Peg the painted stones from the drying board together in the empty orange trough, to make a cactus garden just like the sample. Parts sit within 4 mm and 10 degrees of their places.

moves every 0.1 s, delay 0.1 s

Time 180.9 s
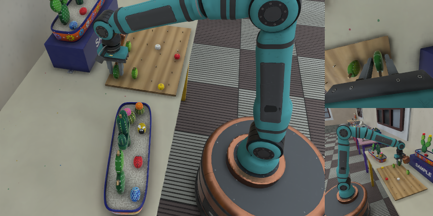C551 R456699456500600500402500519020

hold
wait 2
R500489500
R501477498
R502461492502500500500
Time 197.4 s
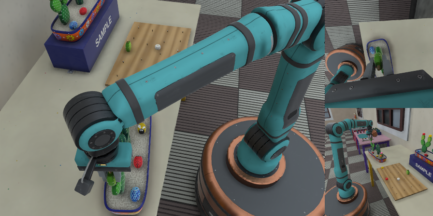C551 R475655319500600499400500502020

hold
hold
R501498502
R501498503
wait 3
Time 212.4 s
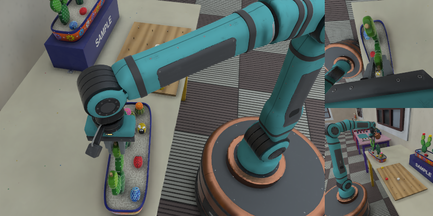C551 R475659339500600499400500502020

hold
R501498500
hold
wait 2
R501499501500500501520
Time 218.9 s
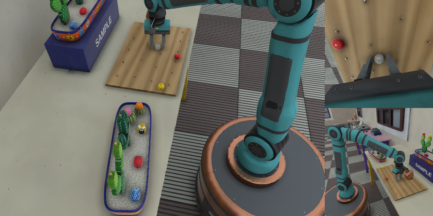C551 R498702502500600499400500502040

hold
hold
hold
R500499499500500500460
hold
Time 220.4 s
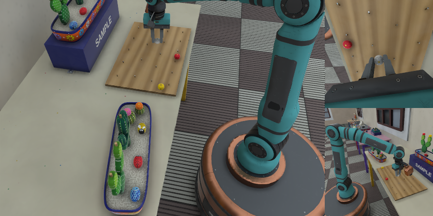C551 R497688497500600500400500503025

R492463449499501500500
R492469444499502500500
R491474441
R491477439500502501500
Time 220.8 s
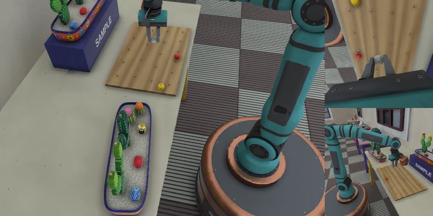C551 R493676478500600500400500504025

R491480439
R491481438499502500500
R490482438499502500500
R490482438499503500500
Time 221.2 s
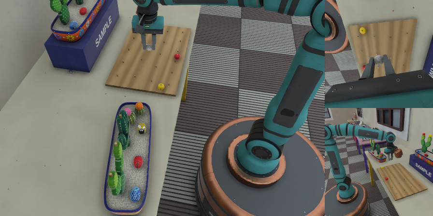C551 R490669455500600500400500507025

R490482438
R491482438499502500500
R490483437499502500500
R490483438499503500500
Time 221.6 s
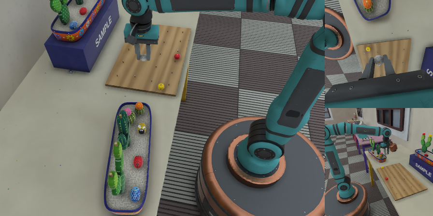C551 R486663433500600500400500510025

R490482438
R490482438499502501500
R490482438499502501500
R491483438
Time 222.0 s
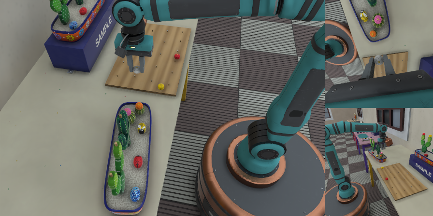C551 R482657413500600500401500512025

R490483438499502500500
R490483438
R490483438499502500500
R490484439
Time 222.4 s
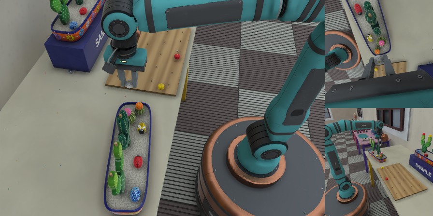C551 R478650388500600500401500515025

R491489442499501500500
R492496448
R494505462499501500500
R496512478
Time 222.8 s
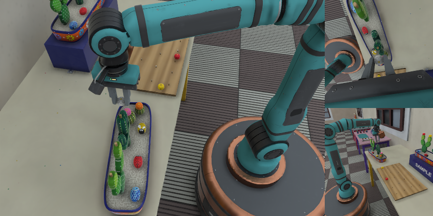C551 R475648369500600500401500516025

R499513491
R501509498
hold
hold
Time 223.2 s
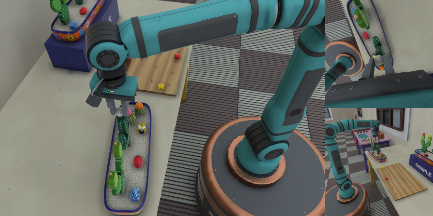C551 R474652366500600499401500516025

hold
hold
hold
R501499501
R501499502
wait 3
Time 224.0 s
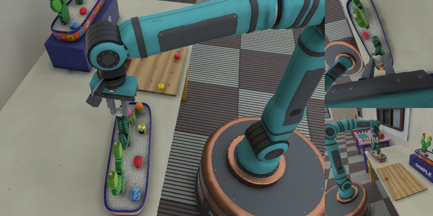C551 R474652367500600500401500516025

R501501501
R501503501
R501506501
R501507500
R501508500
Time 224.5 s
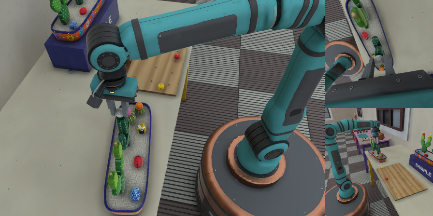C551 R474654367500600500401500516025

R501508500500500501500
R501507501
R501505501
R501501501
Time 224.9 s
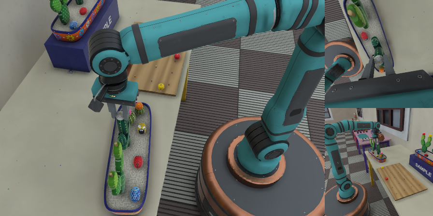C551 R474657367499600499401499516025

R500499500
hold
hold
hold
R502499501500500500515
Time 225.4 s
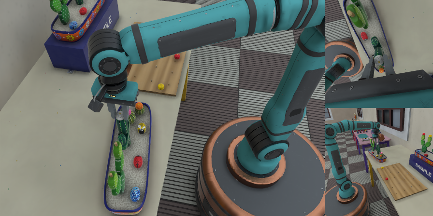C551 R474657367499600500401499516025

hold
hold
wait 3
R501489500
R501480502
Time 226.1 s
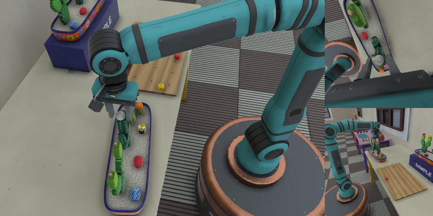C551 R474657367499600500401499516040

R505475511
R509479522
R515490538
R519502550
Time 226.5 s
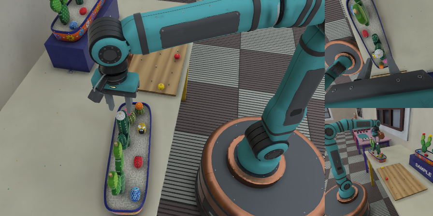C551 R476649372499600500401499516040

R523511558
R524514560500501500500
R524516560
R523517560
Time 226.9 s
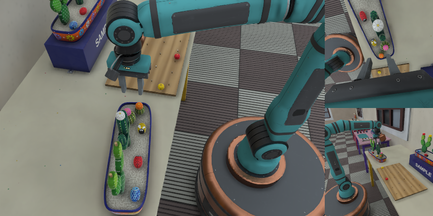C551 R484653392499600499401499517040

R523517560
R523516560
R524516560
R524516560
